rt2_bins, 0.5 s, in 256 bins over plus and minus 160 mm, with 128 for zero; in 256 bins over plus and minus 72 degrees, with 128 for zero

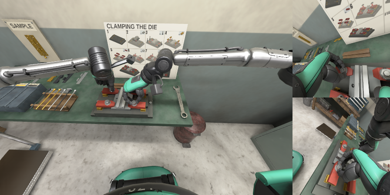R 416 16 83, 1 0 -100, 18 98 0, 10, tips 14 36 123, 24 62 125, 7 60 123, -10 40 62, -21 40 56. L 511 129 84, -1 1 -100, -91 -42 0, 13, tips 16 -33 124, 24 -61 125, 6 -62 126, -10 -40 62, -21 -40 55. Base. Camera 142 -8 428, 64 -7 -76, -9 -100 1

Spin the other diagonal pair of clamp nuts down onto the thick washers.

0 127 128 128 128 128 50 255 127 113 138 129 135 132 128 134 132 127 129 125 127 129 126 128 129 128 128 128 40 255 127 127 127 128 128 128 128 128 128 128 128 127 127 128 126 128 128 128
